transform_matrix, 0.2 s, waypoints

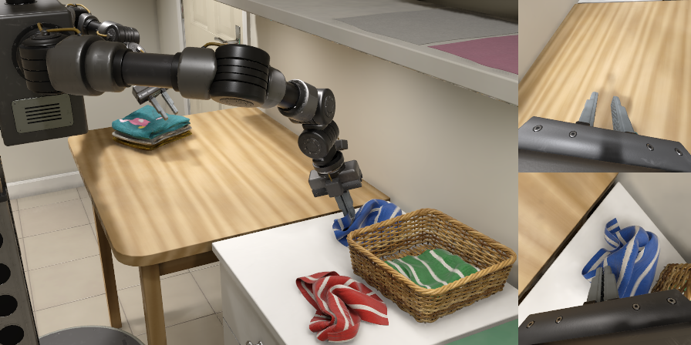R 654 -430 42, 37 -7 -93, 73 -60 33, 2. L 425 213 132, 34 -61 -72, -94 -13 -33, 25. Camera -36 -1467 691, 37 83 -40, 91 -42 -2
right matrix: 0.576 0.731 0.366 0.654 0.800 -0.596 -0.070 -0.430 0.167 0.333 -0.928 0.042; gripper: 0.002
left matrix: -0.101 -0.936 0.337 0.425 -0.784 -0.133 -0.606 0.213 0.612 -0.325 -0.721 0.132; gripper: 0.025

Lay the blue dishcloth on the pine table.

right matrix: 0.578 0.724 0.377 0.652 0.797 -0.601 -0.068 -0.429 0.178 0.339 -0.924 0.046; gripper: 0.000
left matrix: -0.101 -0.936 0.337 0.425 -0.784 -0.134 -0.606 0.213 0.612 -0.325 -0.721 0.132
